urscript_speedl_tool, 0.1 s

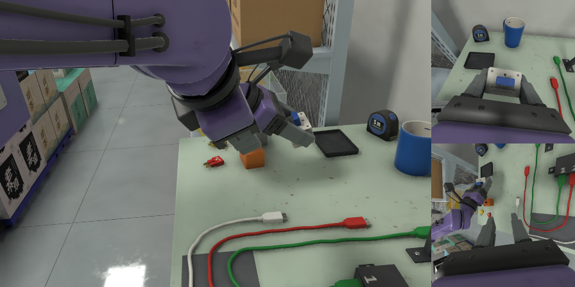R 23 206 398, 29 75 60, 28 53 -80, 36. L 157 331 630, 82 56 13, 7 13 -99, 64. Camera 439, -3 49 87, 100 6 0

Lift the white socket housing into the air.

speedl(in_tool([0.024, -0.049, 0.059, -0.03, -0.11, 0.20]), a=5) # right
rq_move(158) # right
speedl(in_tool([0.010, 0.011, -0.044, -0.13, 0.53, 0.43]), a=5) # left
rq_move(109) # left
